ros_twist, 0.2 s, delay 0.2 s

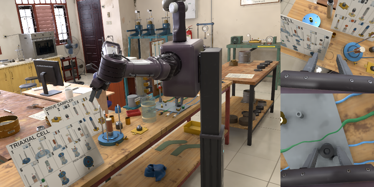R 254 -682 30, 15 -9 -99, -51 -86 0, 50. L 456 244 375, 50 0 -87, 0 -100 0, 50. Base. Camera -287 1324 759, 39 -88 -28, -92 -38 -8

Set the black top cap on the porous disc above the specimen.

right_twist: {linear: {x: 0.000, y: 0.000, z: 0.000}, angular: {x: 0.00, y: 0.00, z: 0.00}}
right_gripper: {position: 0.032}
left_twist: {linear: {x: 0.000, y: 0.000, z: 0.000}, angular: {x: 0.00, y: 0.00, z: 0.00}}
left_gripper: {position: 0.050}
cmd_vel: {linear: {x: 0.000, y: 0.000}, angular: {z: 0.00}}
